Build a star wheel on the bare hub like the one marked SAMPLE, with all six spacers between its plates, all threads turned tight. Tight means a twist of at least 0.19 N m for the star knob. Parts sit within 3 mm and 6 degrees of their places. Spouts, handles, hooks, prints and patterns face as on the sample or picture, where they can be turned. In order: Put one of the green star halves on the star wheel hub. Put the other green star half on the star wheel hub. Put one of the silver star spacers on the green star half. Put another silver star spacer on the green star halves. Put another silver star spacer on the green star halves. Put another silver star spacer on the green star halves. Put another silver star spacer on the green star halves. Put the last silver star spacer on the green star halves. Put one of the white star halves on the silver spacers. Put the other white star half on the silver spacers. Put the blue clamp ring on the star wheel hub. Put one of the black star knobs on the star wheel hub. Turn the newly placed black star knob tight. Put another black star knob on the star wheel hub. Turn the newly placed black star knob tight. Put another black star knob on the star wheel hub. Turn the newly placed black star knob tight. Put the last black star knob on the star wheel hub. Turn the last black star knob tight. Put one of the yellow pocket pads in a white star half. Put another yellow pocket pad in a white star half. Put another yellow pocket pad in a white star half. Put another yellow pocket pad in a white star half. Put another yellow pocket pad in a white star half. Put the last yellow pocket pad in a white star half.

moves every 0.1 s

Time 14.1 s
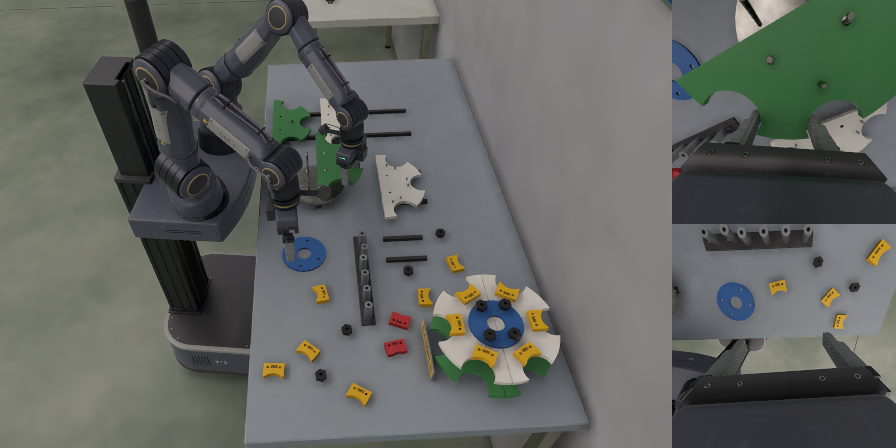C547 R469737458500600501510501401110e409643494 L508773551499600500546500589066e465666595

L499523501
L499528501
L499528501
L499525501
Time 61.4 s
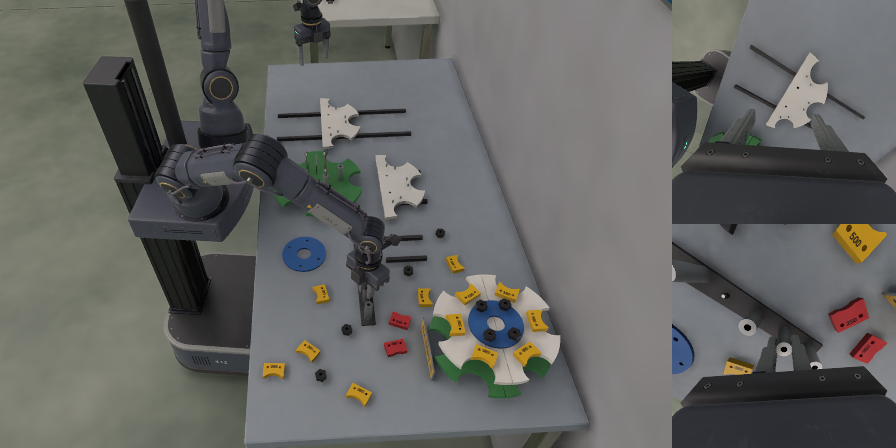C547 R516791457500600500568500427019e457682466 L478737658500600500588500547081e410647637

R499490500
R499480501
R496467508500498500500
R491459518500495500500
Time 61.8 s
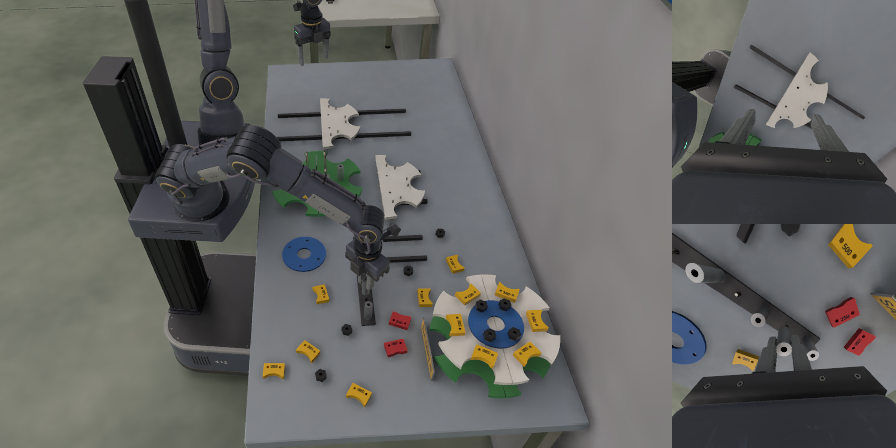C547 R515781460500600500570500428019e454677468 L478737658500600500588500547081e410647637

R485460532500491500500
R480468544500488500500
R477474551500486500500
R476479552500485501500
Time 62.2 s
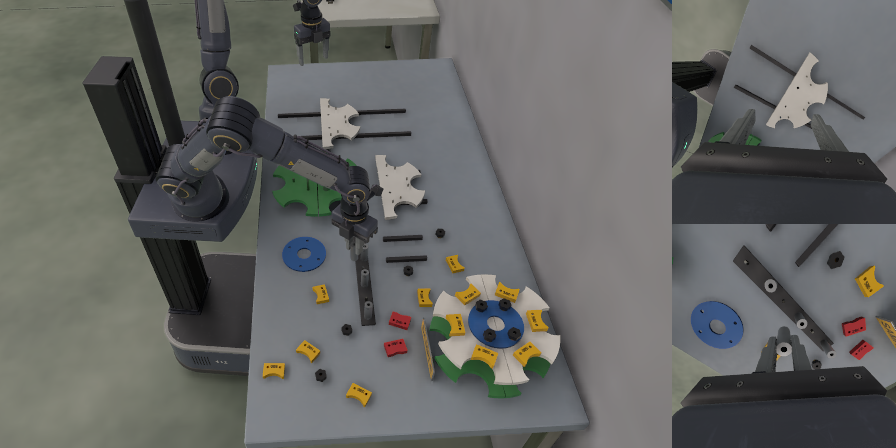C547 R507768479500600499582499443019e445664474 L478737658500600500588500547081e410647637

R475481554501484501500
R476483553500485500500
R475483554500485500500
R475484553500485501500
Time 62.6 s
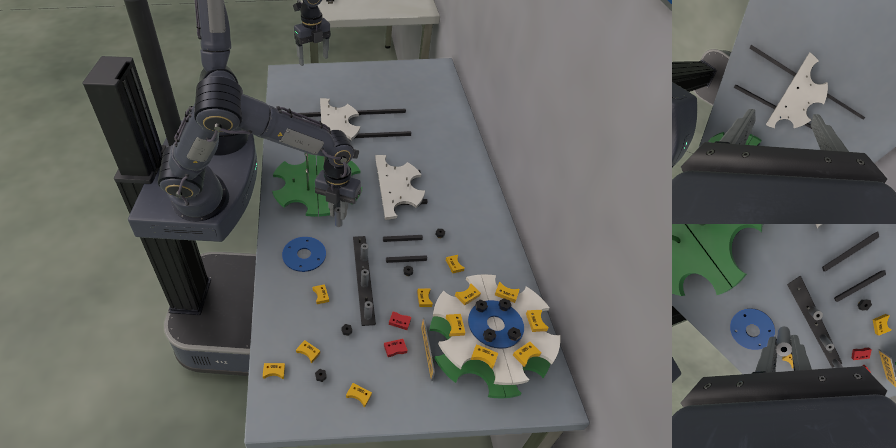C547 R497760503500600499593500463019e437656480 L478737658500600500588500547081e410647637

R475485554501485501500
R476487555501485500500
R475488555500484500500
R474490555500484500500
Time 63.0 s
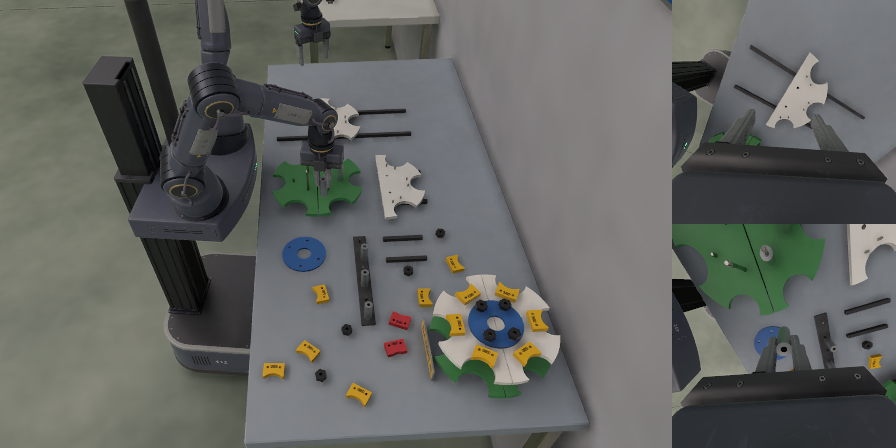C547 R486755527500600499599500487019e435653487 L478737658500600500588500547081e410647637

R474493555501485500500
R475495554501485501500
R478498549500486501500
R482502538500489500500
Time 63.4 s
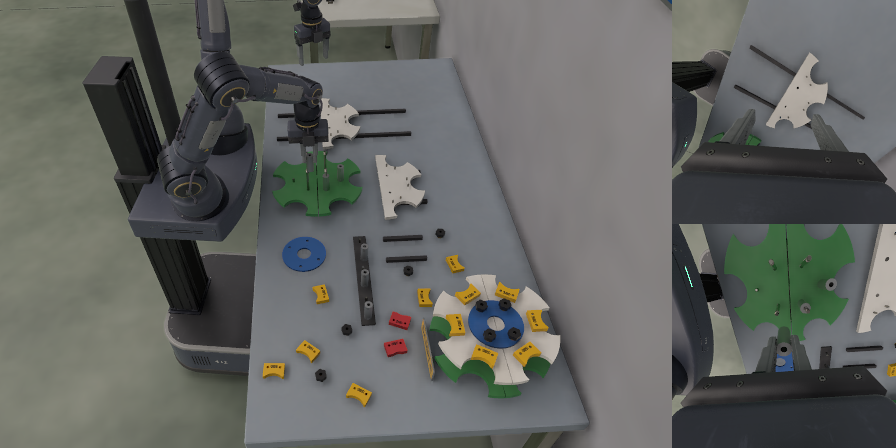C547 R477753550500600499600501508019e438652496 L478737658500600500588500547081e410647637

R488507524501493500500
R494509510501497500500
R498506502
hold
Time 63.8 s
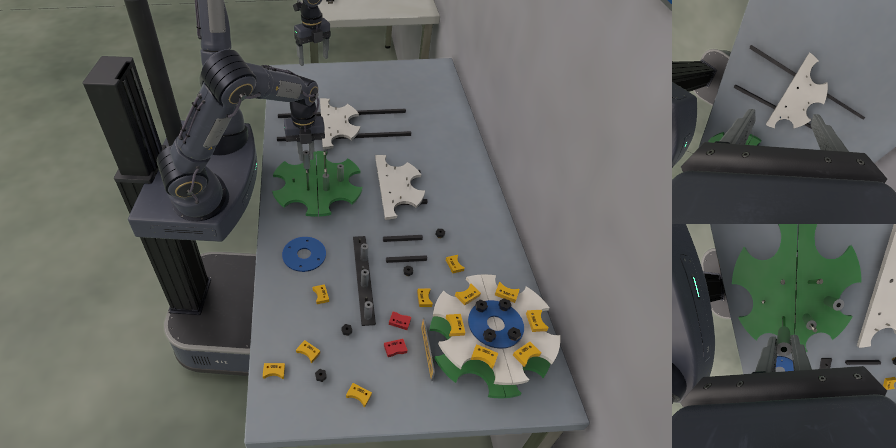C547 R475756555500600499599500513019e440653500 L478737658500600500588500547081e410647637

R499500499
hold
hold
hold
R499500498
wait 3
R499500499
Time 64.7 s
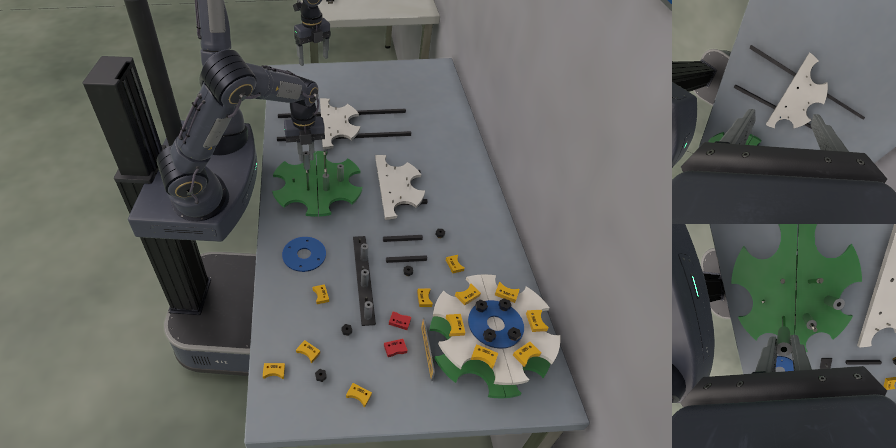C547 R475757554500600499599500512019e440653500 L478737658500600500588500547081e410647637

R499502498
R498504498
R498505499
R499505500
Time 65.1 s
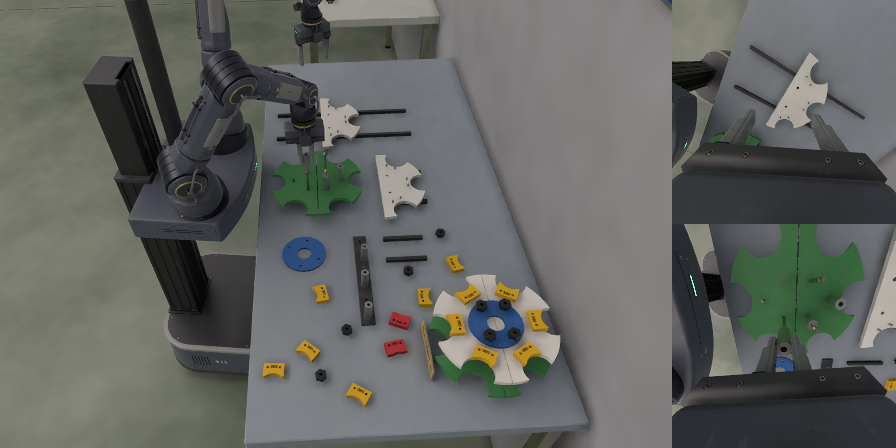C547 R474758554500600499599500512019e441654500 L478737658500600500588500547081e410647637

R499505499
R499505499
R500505499
R499503500
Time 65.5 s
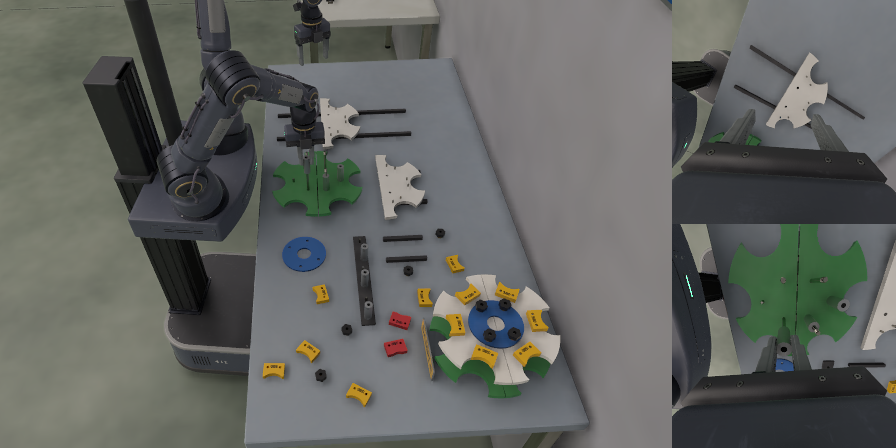C547 R475761554500600499599501513019e443654501 L478737658500600500588500547081e410647637

R498501500
R498501499
R498500497
R500500498
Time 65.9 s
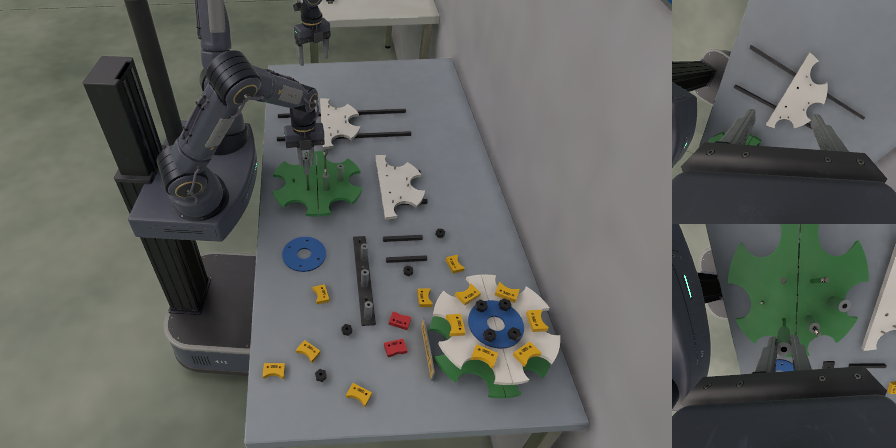C547 R474762554500600500599500512019e443654501 L478737658500600500588500547081e410647637

R501500499
R500501499
R499502499
hold
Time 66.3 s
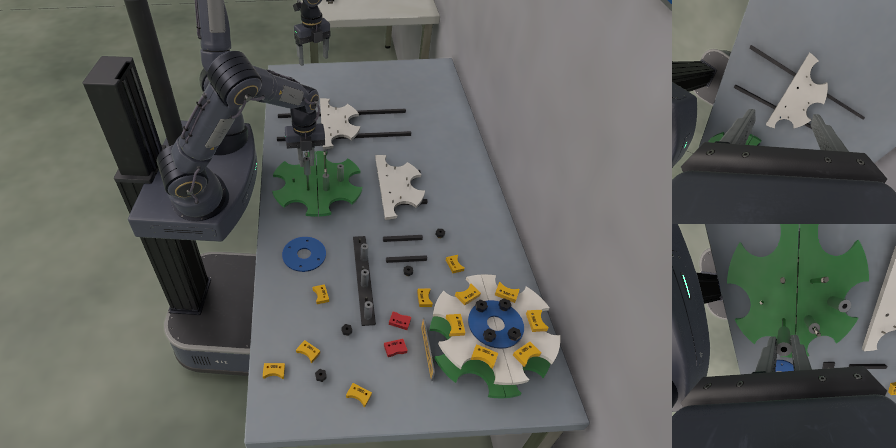C547 R475762554500600500599501512019e443655501 L478737658500600500588500547081e410647637

hold
hold
R498506499
R498514499
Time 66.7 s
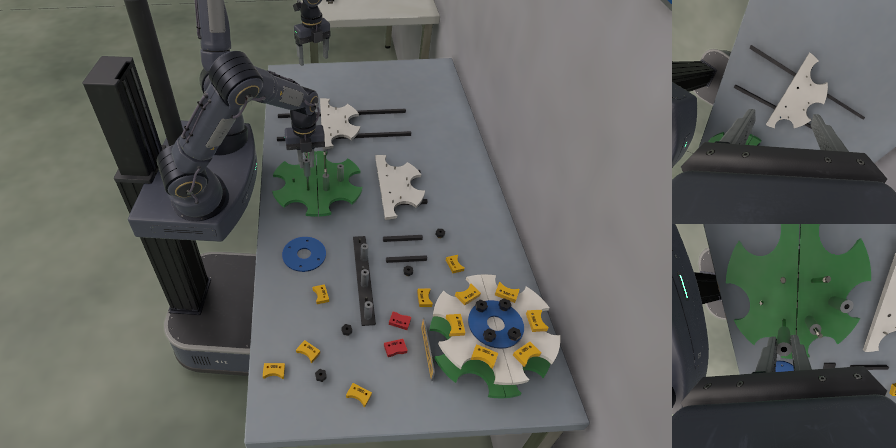C547 R474765554500600500599500512019e444655502 L478737658500600500588500547081e410647637

R499521499
R499524499
R499525499
R499522499
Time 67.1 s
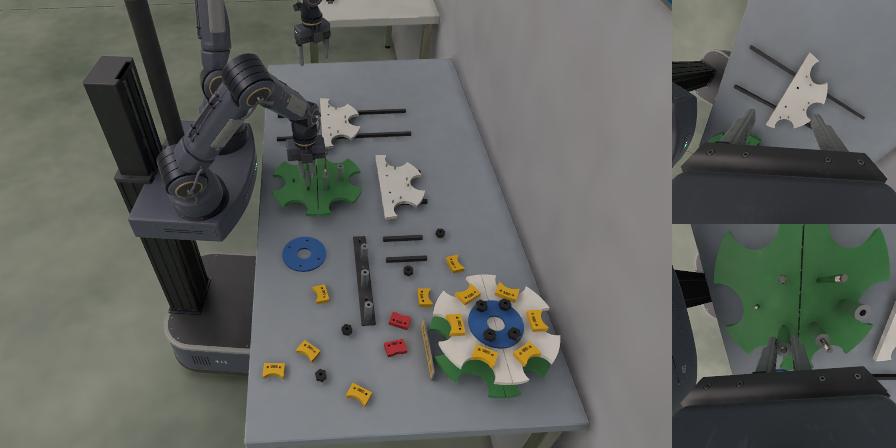C547 R474775554499600499599501512019e449659506 L478737658500600500588500547081e410647637

R499516499
R499510499
R499506499
R499504499500500499511
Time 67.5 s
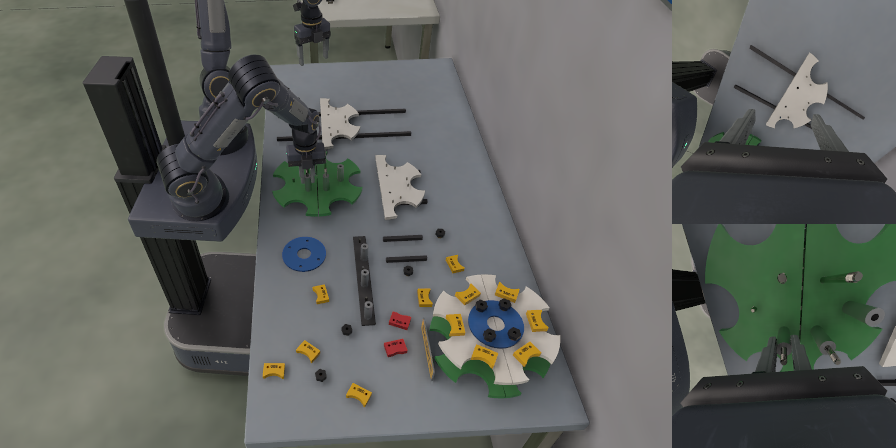C547 R474780554500600499599500512019e452661508 L478737658500600500588500547081e410647637

hold
hold
hold
hold
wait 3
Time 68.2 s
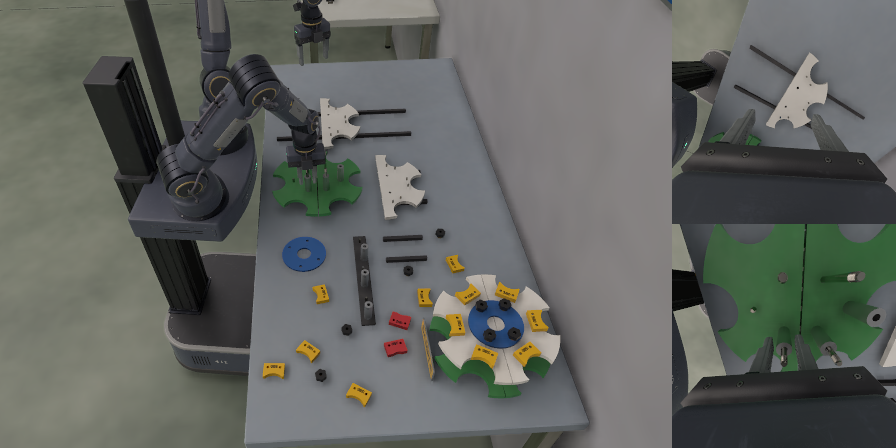C547 R474780554500600499599500512030e452661509 L478737658500600500588500547081e410647637

R499490500
R499479500500500500504
R499464499
R501455496500501500500
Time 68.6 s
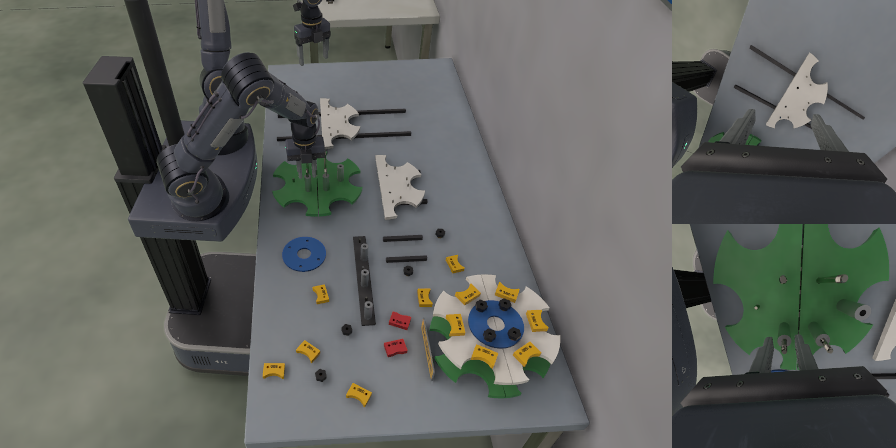C547 R474771554500600499599500512030e448658505 L478737658500600500588500547081e410647637

R513463480500506500500
R525481462500512501500
R532495452500515501500
R534503449500516500500
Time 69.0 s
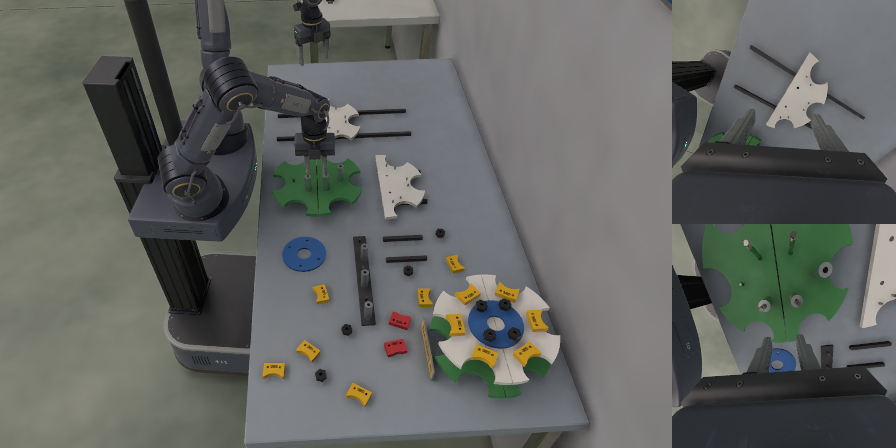C547 R484761540499600499600501497034e442655494 L478737658500600500588500547081e410647637

R534508449500516499500
R533511451500516499500
R533514450500516500500
R532516451500516500500
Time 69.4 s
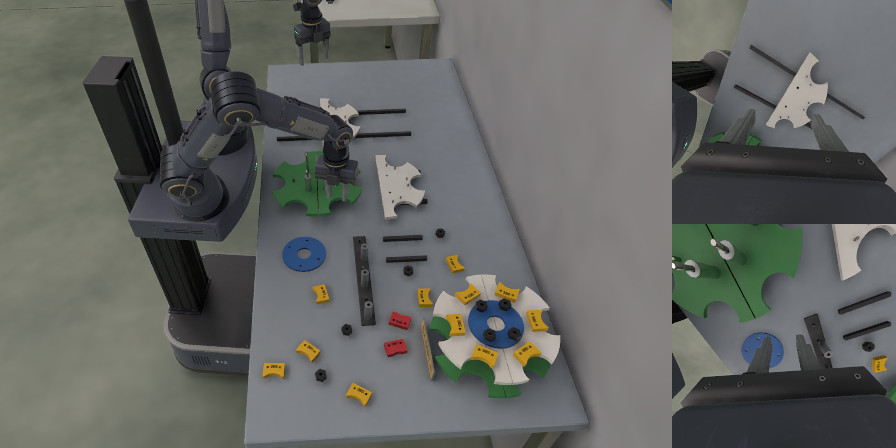C547 R499766519499600500596501473034e446659487 L478737658500600500588500547081e410647637

R533520451500516499500
R532522453500515499500
R527521460499513500500
R521520467499510500500
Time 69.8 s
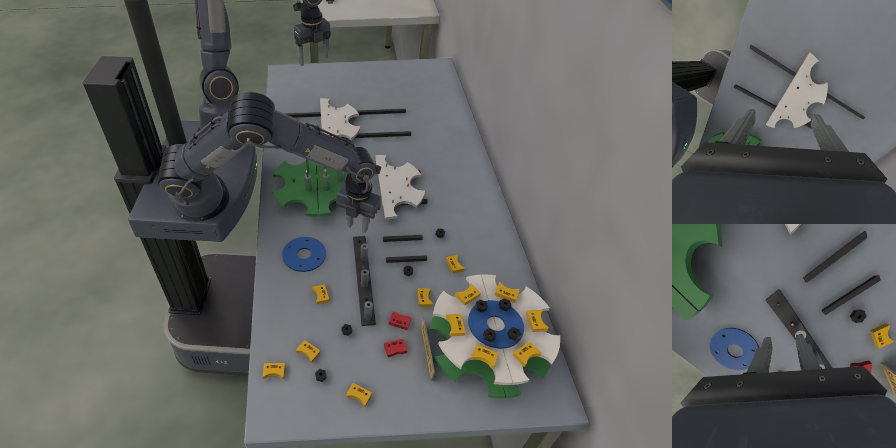C547 R513775498499600500588501452034e454668482 L478737658500600500588500547081e410647637

R512518481500506499500
R505514492500503499500
R501507498
hold
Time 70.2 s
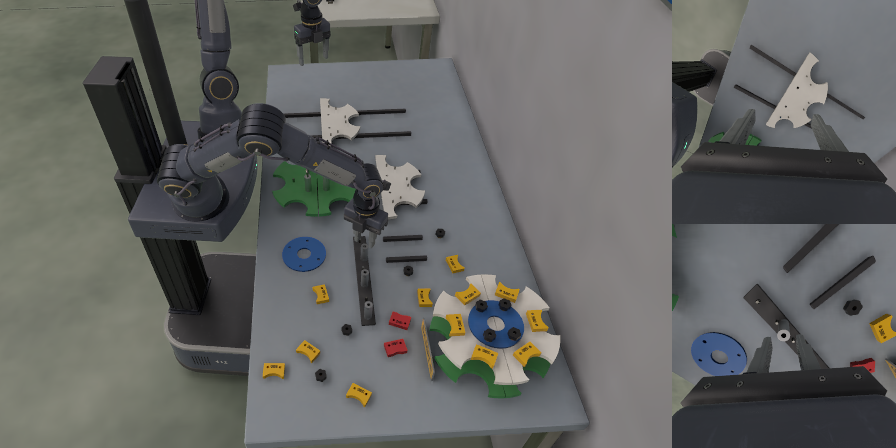C547 R516781493500600500585500447034e457673480 L478737658500600500588500547081e410647637

hold
hold
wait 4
R499505501
R499511501
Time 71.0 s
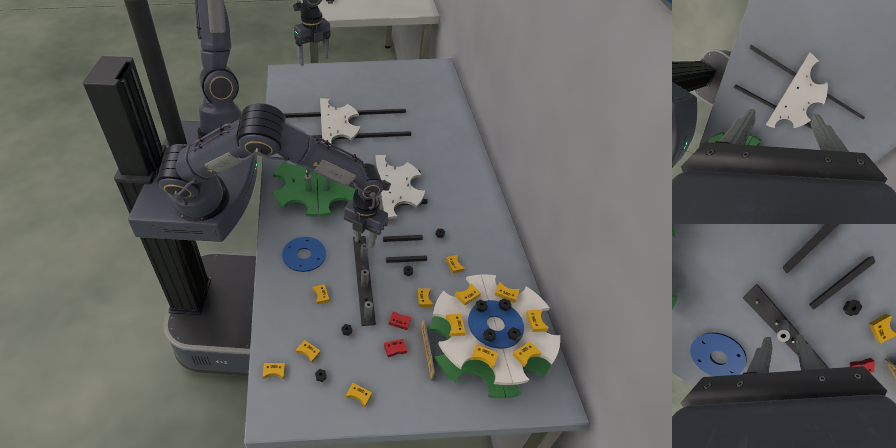C547 R516782493500600500585500447034e458673480 L478737658500600500588500547081e410647637

R499517500
R499519500
R499516500
R499511500
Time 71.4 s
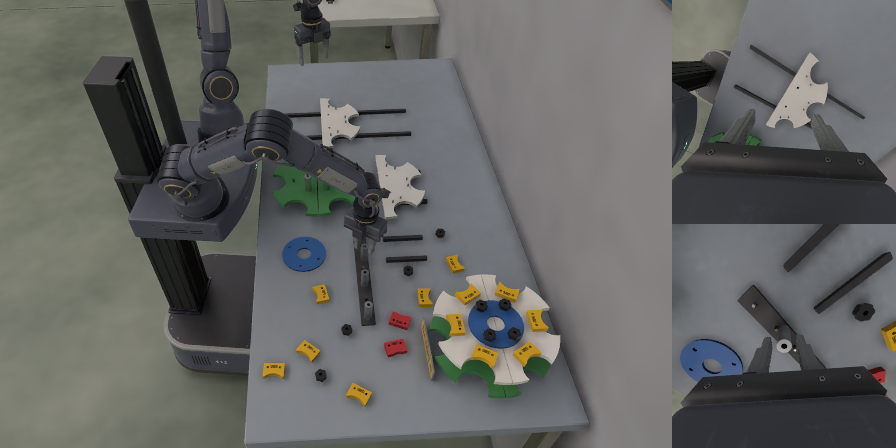C547 R516790493500600500585500447034e461677481 L478737658500600500588500547081e410647637

R499505500
hold
hold
R499499500500500500474
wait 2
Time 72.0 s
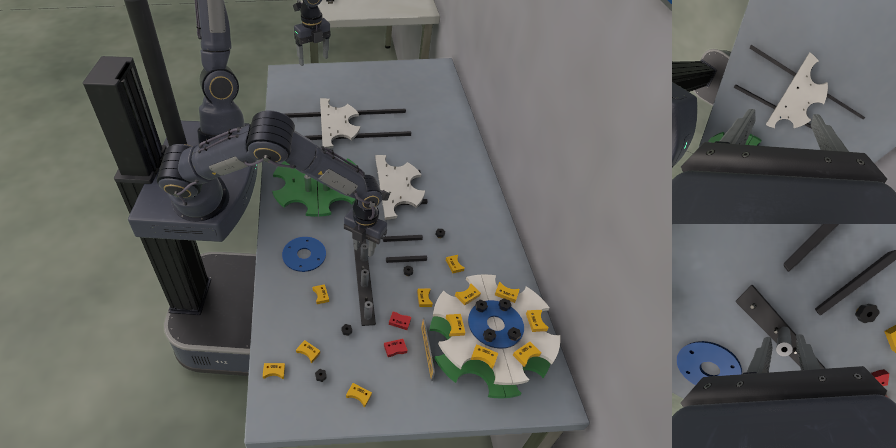C547 R516791493500600500585500447034e462678481 L478737658500600500588500547081e410647637

hold
hold
hold
hold
hold
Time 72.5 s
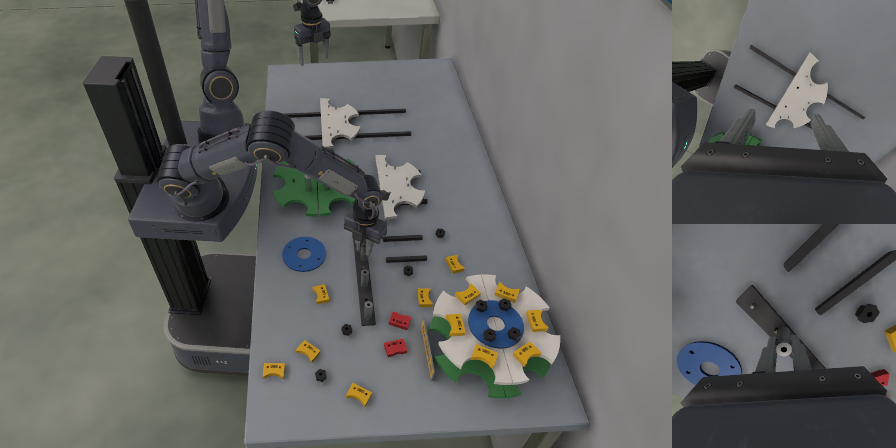C547 R516791494500600500585500447019e462678481 L478737658500600500588500547081e410647637

R499490499
R498479502
R494467513500497500500
R490459526500493500500
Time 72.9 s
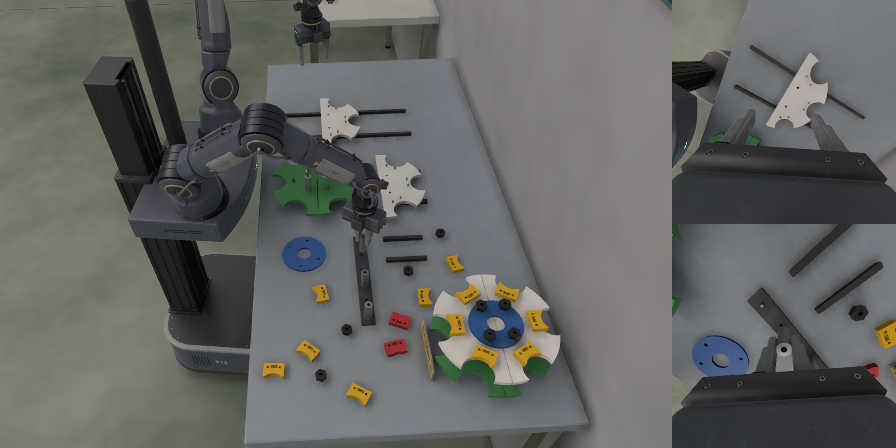C547 R515781497500600500586500450019e458673481 L478737658500600500588500547081e410647637

R485460540500489500500
R481467549500487500500
R479471555500485500500
R479473556500484501500
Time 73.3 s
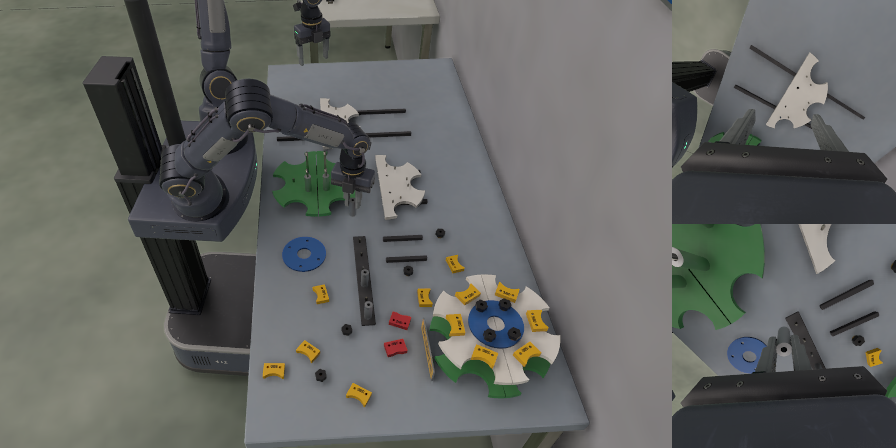C547 R507766519500600499595499469019e451663488 L478737658500600500588500547081e410647637

R479476555500485501500
R478478557501485500500
R478480557501485500500
R478481558500484500500e501498521
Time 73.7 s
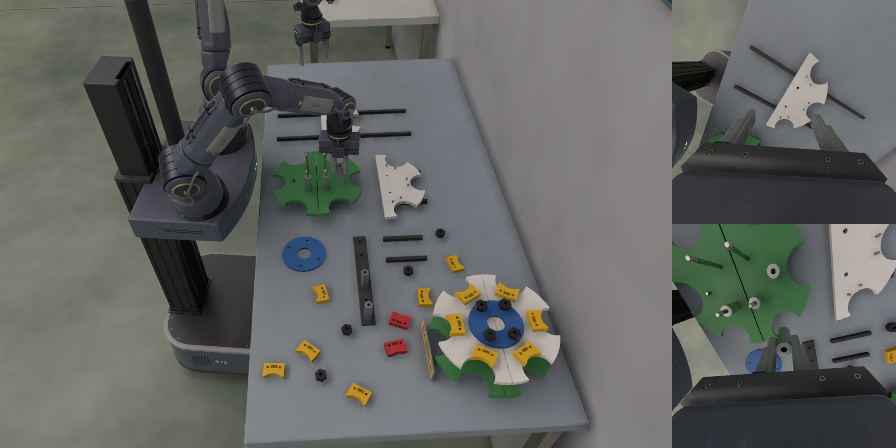C547 R498757545500600500600500492019e449659497 L478737658500600500588500547081e410647637

R478485559500484500500
R478489558500484500500
R480494552500486500500
R482500544501488500500
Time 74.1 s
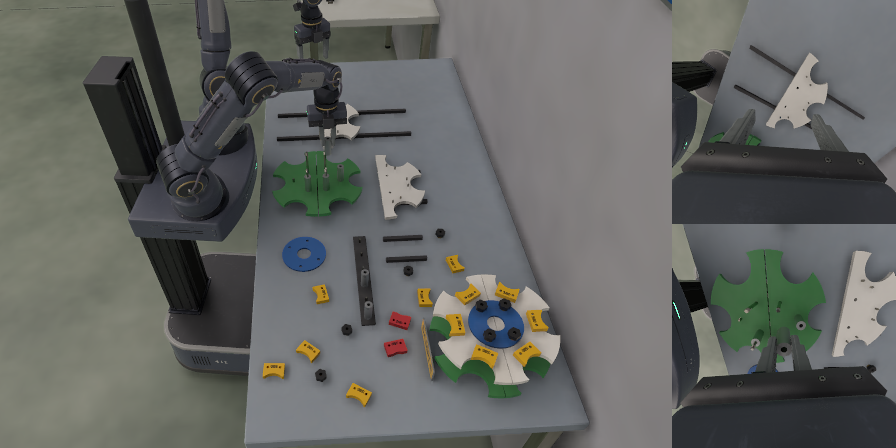C547 R490753569500600499599500515019e451660509 L478737658500600500588500547081e410647637

R488506528501492500500
R494510513
R498507504501499500500
hold
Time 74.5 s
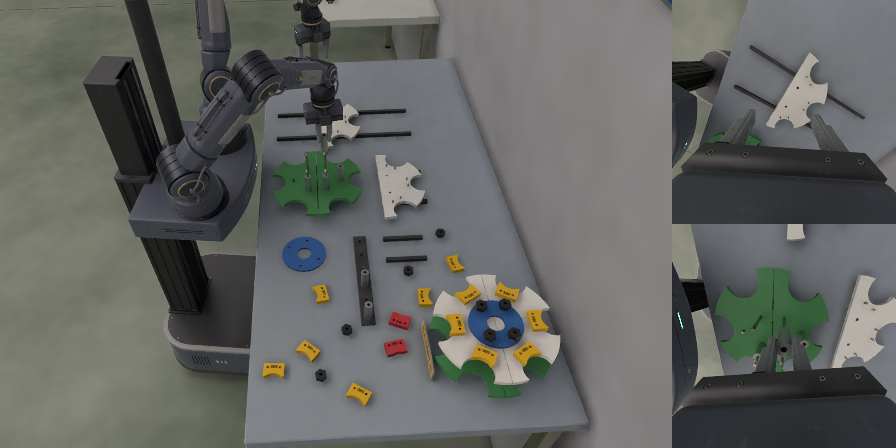C547 R488757575500600500598500520019e453662515 L478737658500600500588500547081e410647637

hold
hold
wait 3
R499499498
hold
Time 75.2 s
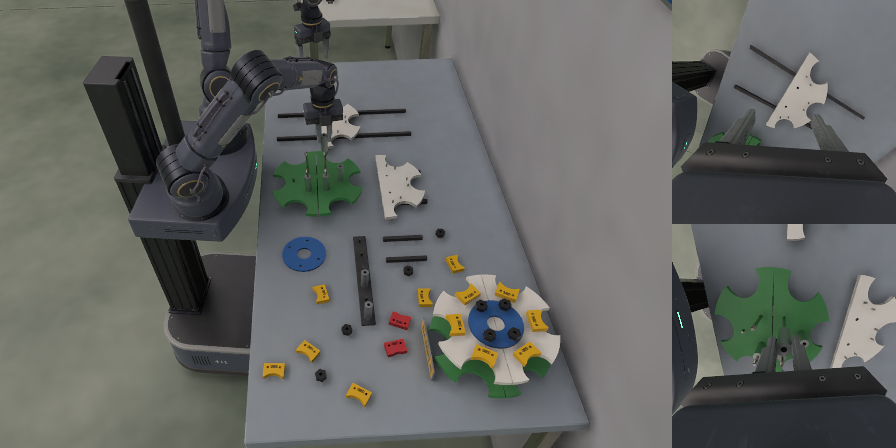C547 R488757575500600500598500520019e453662515 L478737658500600500588500547081e410647637

hold
hold
R499501499
R499503499
R499504499
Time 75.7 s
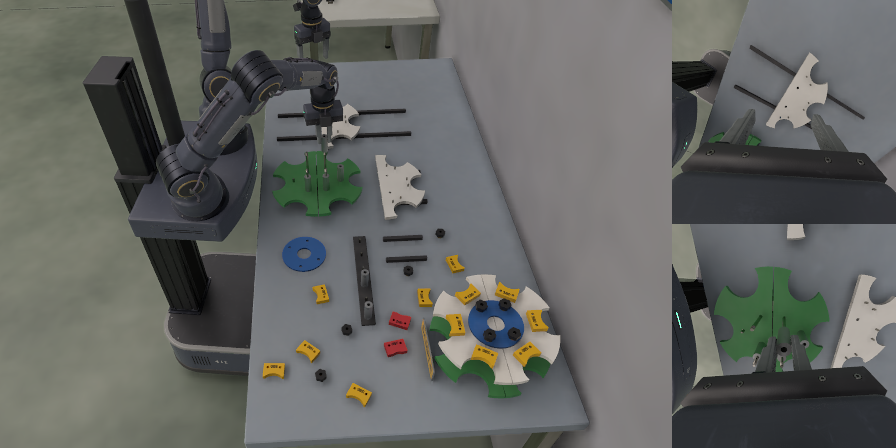C547 R488758575500600500598500520019e453662515 L478737658500600500588500547081e410647637

R499504499
R499505499
R499505499
R499505498
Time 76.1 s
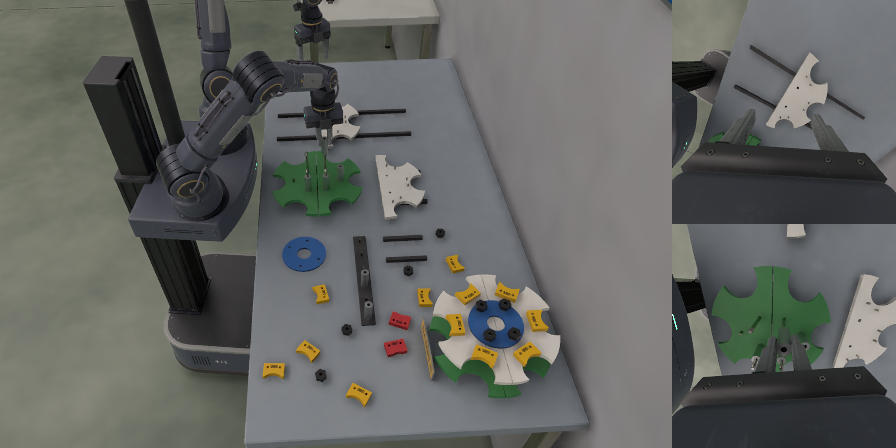C547 R488760575500600500598500520019e454663515 L478737658500600500588500547081e410647637

R499504498
R499503500
R498501501
R498500499
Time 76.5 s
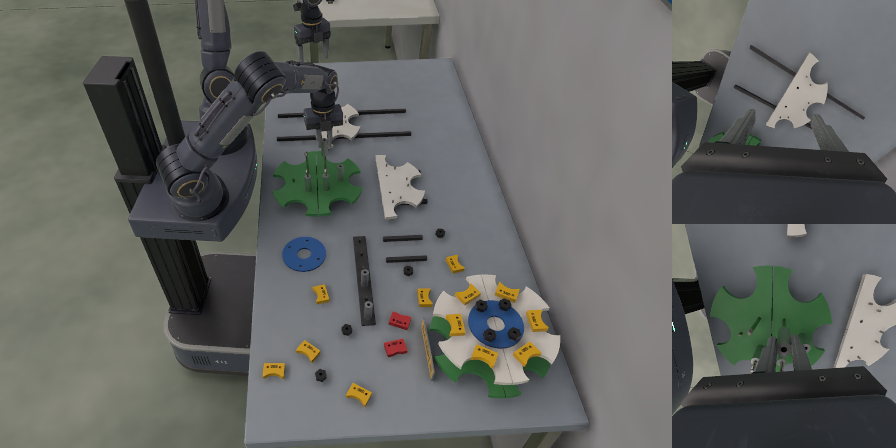C547 R488761575500600500598500520019e454663516 L478737658500600500588500547081e410647637

R498500497500500500500
R500500498
R501500499
R500501499
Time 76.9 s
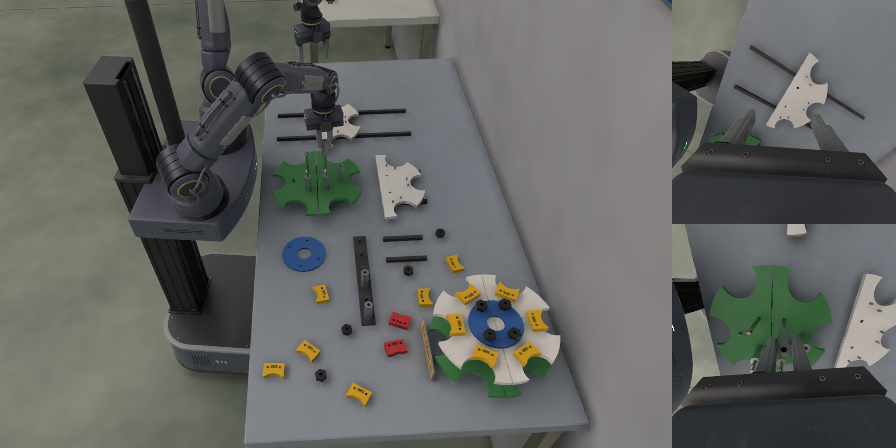C547 R488762575499600500598501520019e454664516 L478737658500600500588500547081e410647637

R498502499
hold
hold
hold
R499506499
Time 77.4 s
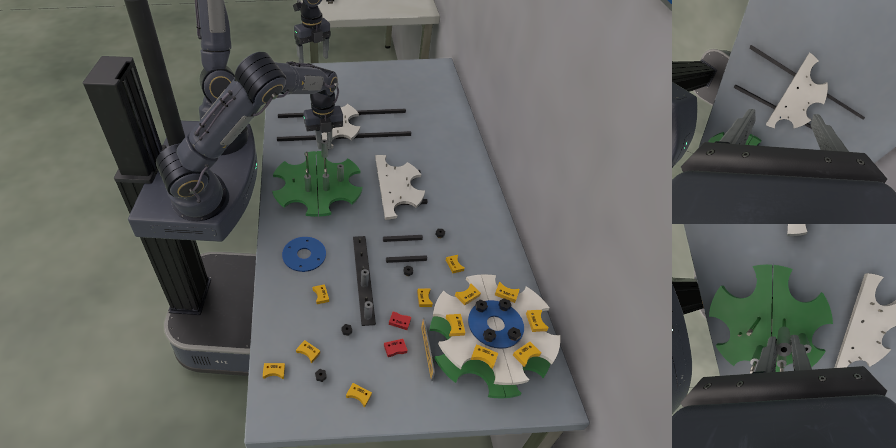C547 R488762575500600500598500520019e455664516 L478737658500600500588500547081e410647637

R499514499
R499521499
R499525499
R499524499
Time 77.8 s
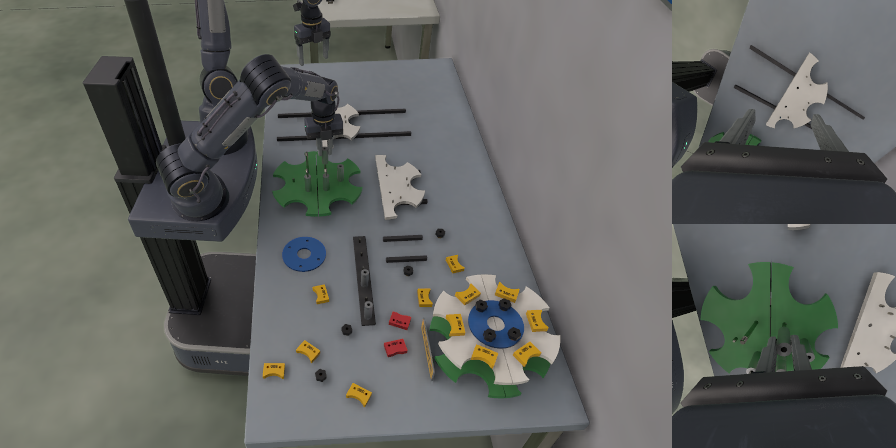C547 R488771575500600500598500520019e458667518 L478737658500600500588500547081e410647637

R498522499
R499516499
R499510499
R499507499
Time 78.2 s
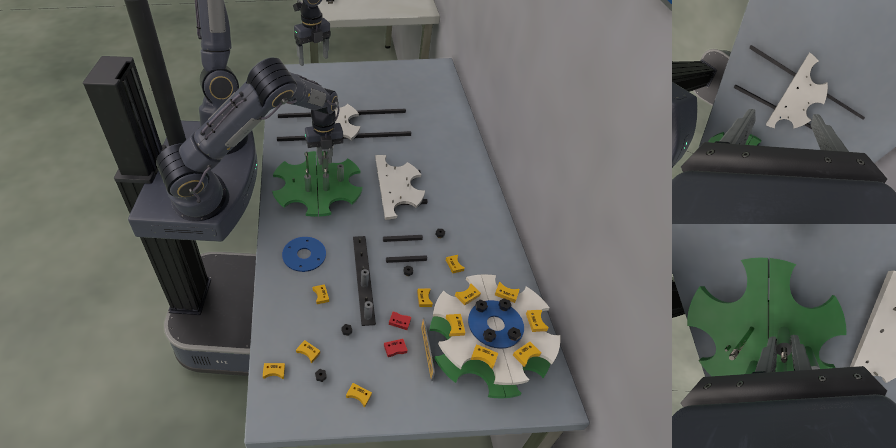C547 R488779575500600500598500520019e460670521 L478737658500600500588500547081e410647637

R499504499500500500511
hold
R499500499
hold
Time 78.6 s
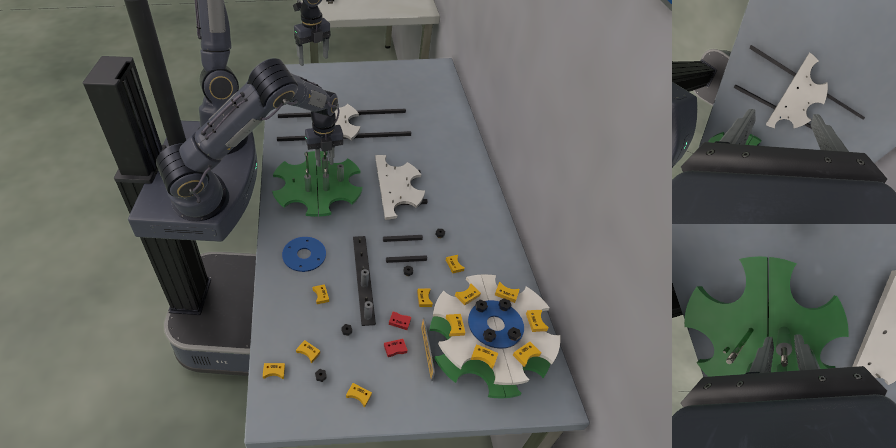C547 R488780575500600499598500520030e461671521 L478737658500600500588500547081e410647637

hold
hold
R499489500
R499477500500500500504
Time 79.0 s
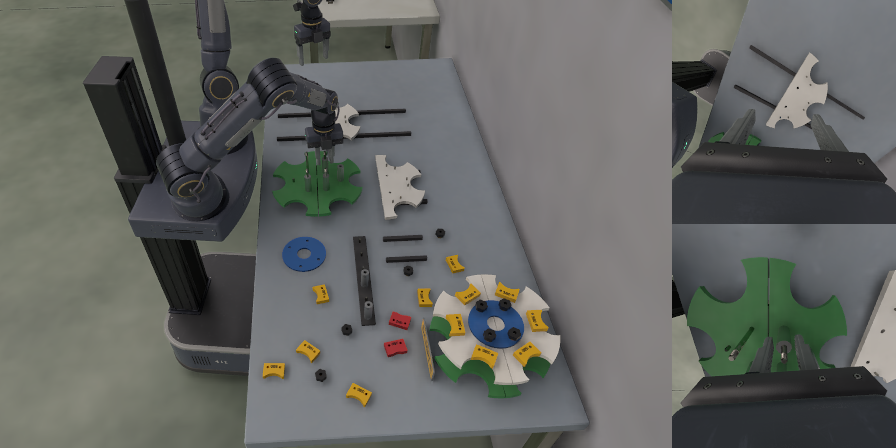C547 R488777575500600499598500520030e460670521 L478737658500600500588500547081e410647637

R499461499
R500452494500501500500
R506460473500507500500
R513477450500514500500
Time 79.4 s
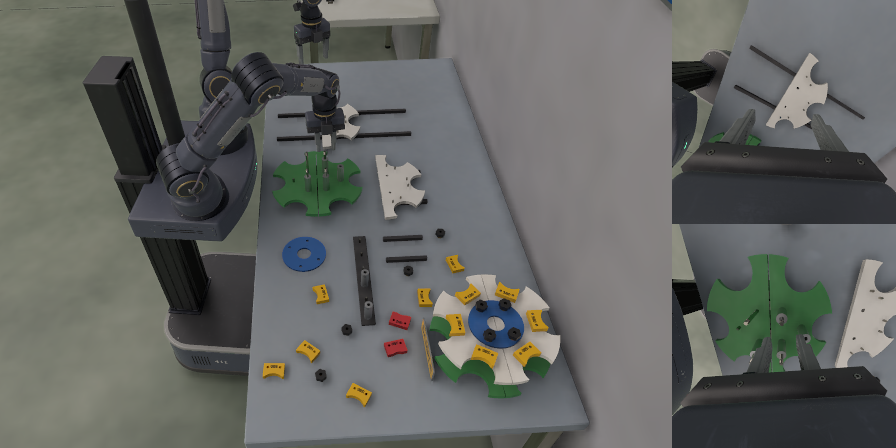C547 R490760567500600499599500513034e453662513 L478737658500600500588500547081e410647637

R516491438500517500500
R516498437500517500500
R516502438500517500500
R516504439500517500500
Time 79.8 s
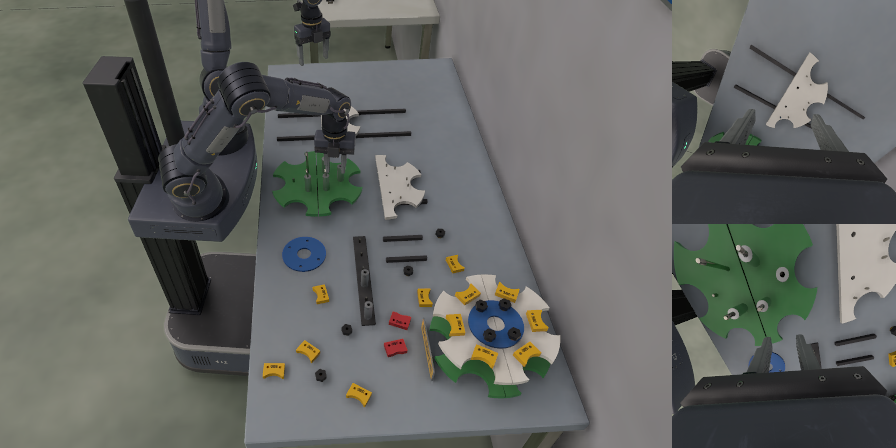C547 R497760540500600500599500486034e448659497 L478737658500600500588500547081e410647637

R516506437499518500500
R516508437499518500500
R517510438500517500500
R516513438500517500500
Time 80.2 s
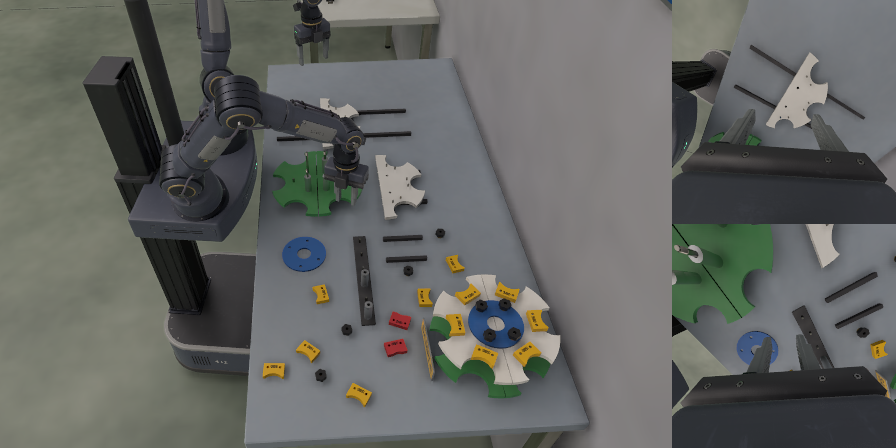C547 R504764512499600500592501460034e446660487 L478737658500600500588500547081e410647637

R516514440500517500500
R516516439500517499500
R515518441499516499500
R514519443499516500500
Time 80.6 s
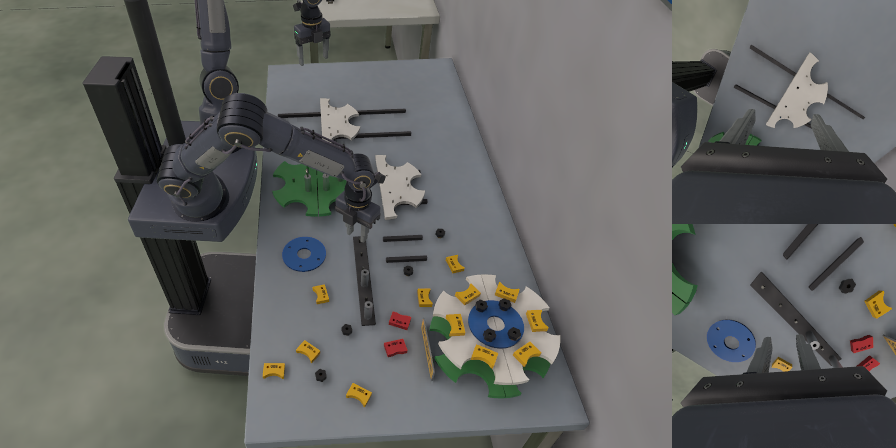C547 R511771486499600500579500438034e448665478 L478737658500600500588500547081e410647637

R514520448500515500500
R511520456500512499500
R506519473499507499500
R502515488499503500500
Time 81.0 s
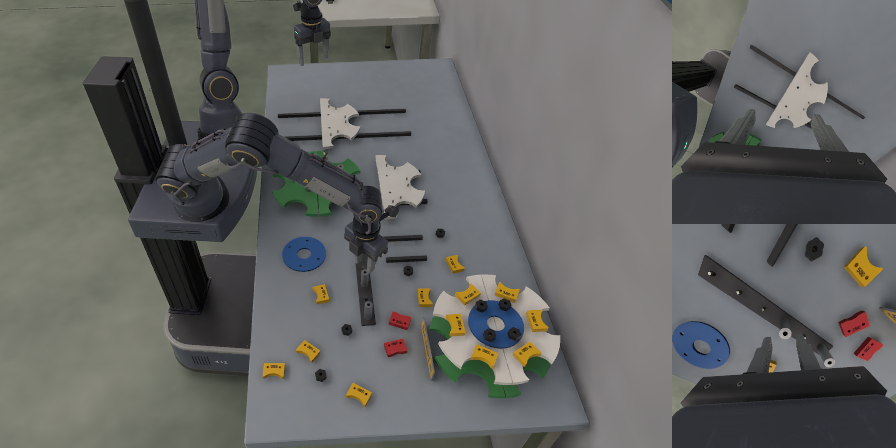C547 R516780470500600500569500427034e453673472 L478737658500600500588500547081e410647637

R501508497500501500500
hold
hold
hold
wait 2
